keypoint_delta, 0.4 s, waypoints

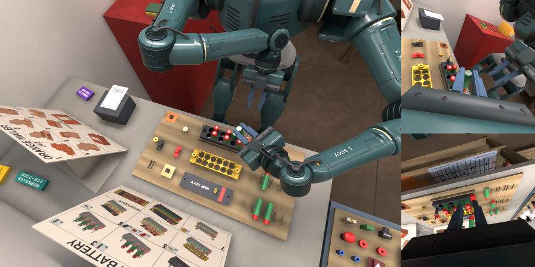R 116 561 367, -17 89 -42, 92 -1 -38, 23. L 57 528 263, -47 39 79, 79 -21 57, 17. Base. Camera 701, -10 89 44, 99 11 0

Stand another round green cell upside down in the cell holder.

R500500500 L491569507478485493502469514 B500500500
